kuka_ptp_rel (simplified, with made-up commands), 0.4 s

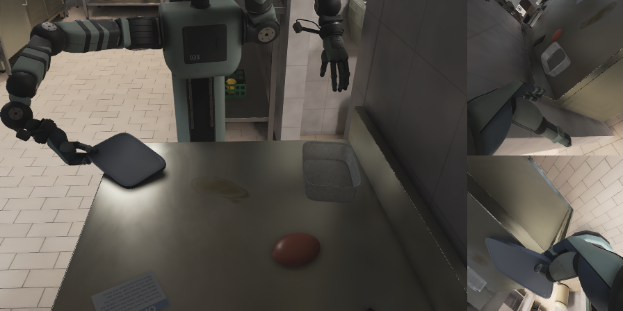R joints 114 60 47 64 39 -68 44, 545 -350 901, 25 97 0, -1 0 -100, 0, tips 13 33 104, 18 45 105, 4 44 104, -10 42 102. L joints 160 -17 -42 117 -44 -14 -1, 482 288 1012, 0 0 -100, -100 0 0, 81, tips 13 10 103, 18 -89 104, 3 -89 105, -11 -90 102. Torso joints 619. Camera 1465 -193 1471, -81 18 -55, 21 98 0

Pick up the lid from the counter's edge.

R: PTP_REL {A1 5.30, A2 -1.13, A3 -2.26, A4 -0.48, A5 3.17, A6 -2.12, A7 0.12}
R: SET_thumb({thumb_x -0.7, thumb_y -1.2, thumb_z 0.8})
R: SET_ring({ring_x -0.5, ring_y 0.9, ring_z 0.3})
L: PTP_REL {A1 -0.02, A2 -0.04, A3 0.05, A4 -0.06, A5 0.02, A6 -0.02, A7 0.08}
